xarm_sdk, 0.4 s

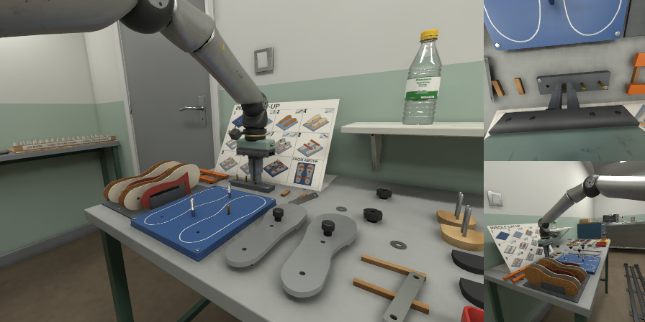R 726 -34 18, 0 0 -100, 0 100 0, 9. Base. Camera 171 -399 222, 78 59 -22, 59 -80 -3
arm.set_servo_cartesian([726.0, -33.7, 18.2, 180.0, 0.0, 180.0])
arm.set_gripper_position(66)
base.move(0.0, 0.0, 0.0)

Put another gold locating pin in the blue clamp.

arm.set_servo_cartesian([725.8, -34.4, 23.2, 180.0, 0.0, 180.0])
arm.set_gripper_position(3)
